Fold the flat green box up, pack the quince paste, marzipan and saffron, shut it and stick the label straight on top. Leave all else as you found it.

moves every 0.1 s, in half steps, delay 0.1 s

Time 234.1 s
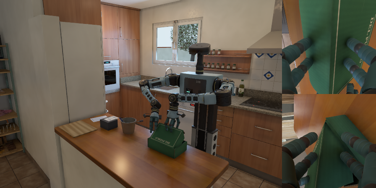C513 R521641575486564424511577563035t518475632i519526631m481527631r481472631e508579685 L553634561491599490433487427049t519533631i519468631m481467631r481532631e625569531

R477450520516516494500t500511496i500483495m500483495r500518495 L511534510463500536500i500506499
R472438531519526491500t500497501i500502501m500501501r500499501 L511536510464500534500m500504499
R476440537518534484500t500493502i500507502e496452509 L513536510471500529500
R484452539515540483500m500509503 L511530510488500512500
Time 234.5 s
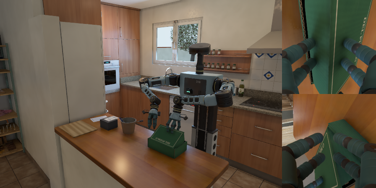C513 R518634578482570431520572567018t518482630i519516629m481516629r481484629e508574687 L554639562474592471437461433041t519529630i519472630m481471631r481528630e626570530

R489462539509544480500m500505501 L509524509508500493500i500502500
R494468537507546479500 L508518506526500477500m500501500
R494470537506546478500 L508516506535500468500
R494470537506546478500 L508518506538500467500t500494499i500506499m500507499r500492499
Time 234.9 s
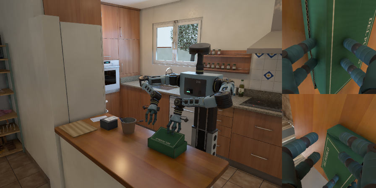C513 R515628585474576441545564563031t518476631i519523631m481524631r481477631e508569689 L556643564478595476436468430039t519529630i519474630m481473630r481528630e626573530

R494470537506546478500 L506522505536500466500i500506499
R496470538507548479500 L506530505531500472500t500496500i500504500m500505500r500494500
R496472538507548479500 L505536504526500477500t500500501i500500501m500500501r500497500
R493474539507548481500 L504528502t500505501i500493501m500493501r500504501
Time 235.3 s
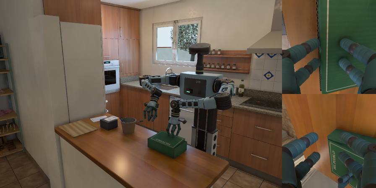C513 R514623591470582451567555550031t518476631i519523631m481524631r481477631e508568691 L557647565494600493432491427030t519525630i519478630m481478630r481525630e625576531

R488478541505546480500 L504518502m500493501r500505501
R487482538504540482500 Lt500504501r500506501
R490490526503526488500 Lt500503501r500506501
Lt500503501r500506501
